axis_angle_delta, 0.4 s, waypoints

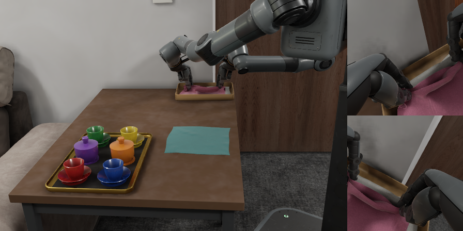R 514 -156 38, 24 12 -96, 57 -82 4, 0, tips 15 39 121, 24 50 125, 6 51 121, -14 43 56. L 629 -83 36, -21 -15 -97, -45 89 -4, 0, tips 15 -39 123, 24 -52 125, 6 -56 122, -14 -43 56. Base. Camera -338 1290 584, 57 -73 -38, -80 -60 -4

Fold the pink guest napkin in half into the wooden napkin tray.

right position: 0.0 -0.2 -0.2; rotation: -0.77 -0.02 -0.64 0.8; gripper: 2.3; thumb: 0.2 -1.4 0.2; index: 0.2 1.8 0.0; middle: 0.0 1.7 0.4; ring: 0.0 -0.2 1.0
left position: 0.1 -0.2 -0.2; rotation: -0.68 -0.62 0.40 1.0; gripper: 2.3; thumb: 0.2 1.4 0.0; index: 0.2 -1.6 0.0; middle: 0.0 -1.3 0.3; ring: 0.0 0.2 1.0
base: 0.0 0.0 0.0
